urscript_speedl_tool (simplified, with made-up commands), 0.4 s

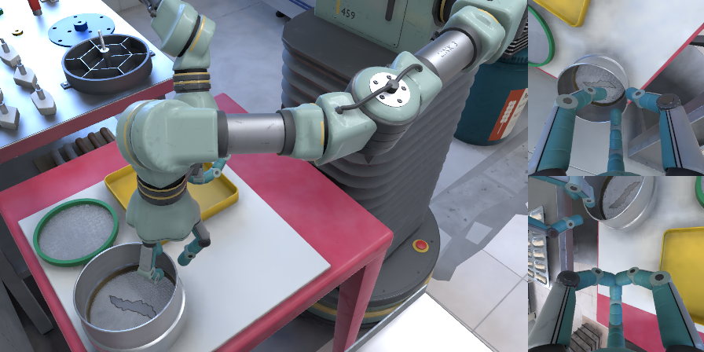R -109 583 550, 6 81 -59, -8 59 80, 0, tips 0 -8 133, 7 3 134, -6 3 134. L -146 591 404, -12 99 -2, 98 12 18, 32, tips 0 24 146, 21 -12 146, -21 -12 146. Base. Camera 1457, 0 72 70, 100 0 0

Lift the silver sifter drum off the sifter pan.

right: speedl(in_tool([0.002, -0.002, 0.005, 0.00, 0.00, 0.00]), a=5)
right: rq_move(255)
right: set_thumb([0.000, 0.000, 0.000])
right: set_index([0.000, 0.000, 0.000])
right: set_middle([0.000, 0.000, 0.000])
left: speedl(in_tool([-0.004, -0.001, 0.004, 0.00, 0.01, 0.00]), a=5)
left: rq_move(197)
left: set_thumb([0.000, 0.000, 0.000])
left: set_index([0.000, 0.000, 0.000])
left: set_middle([0.000, 0.000, 0.000])
set_base([0.000, 0.000, 0.001])
